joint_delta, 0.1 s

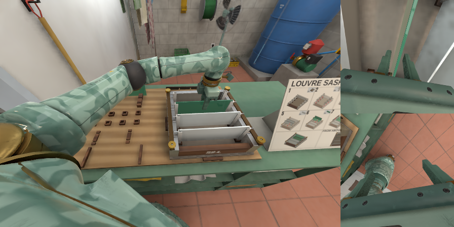R joints 161 72 -121 117 164 -133 92, 402 -364 1058, -1 -1 -100, -1 -100 1, 110. L joints 95 20 -79 74 119 -117 37, 604 108 864, 0 0 -100, -82 -57 0, 28. Torso joints 215. Base. Head 32 49. Camera 189 41 1245, 56 34 -75, 52 -85 0

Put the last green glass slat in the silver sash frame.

L530507498507539476517500 B500500500
